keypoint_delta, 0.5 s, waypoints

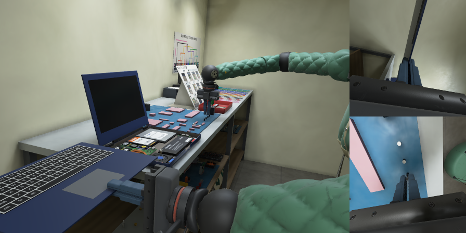R 189 299 1386, 0 100 0, 93 0 -37, 6. L -99 254 456, -93 0 37, 0 -100 0, 3. Base. Camera 343, 1 23 97, 100 -6 0

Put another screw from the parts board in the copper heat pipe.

R497486495505501497494501501 L500501500500501500500492500 B500500500
